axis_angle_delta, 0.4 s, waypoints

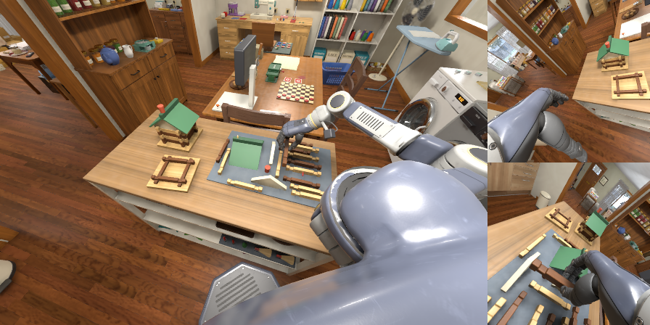R 424 -411 165, 4 5 -100, 66 75 6, 11, tips 15 33 124, 23 60 125, 6 59 125, -10 42 56, -22 42 51. L 465 305 427, 0 0 -100, -100 0 0, 96, tips 15 12 123, 21 -106 124, 4 -106 125, -13 -107 122, -28 -104 102. Base. Head -28 51. Camera 99 -37 646, 55 -30 -78, -47 -88 0

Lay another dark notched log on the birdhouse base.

right position: 6.8 13.9 0.1; rotation: 0.08 -0.17 0.98 1.6; gripper: 0.0; thumb: 0.2 1.6 -0.5; index: -0.1 -0.7 -0.2; middle: 0.0 -0.8 -0.3; ring: 0.0 0.0 0.0; little: 0.0 0.0 0.0
left position: 0.0 0.0 0.0; rotation: -0.85 -0.49 -0.19 0.1
base: 0.0 0.0 0.0
head: 0.1 -0.1
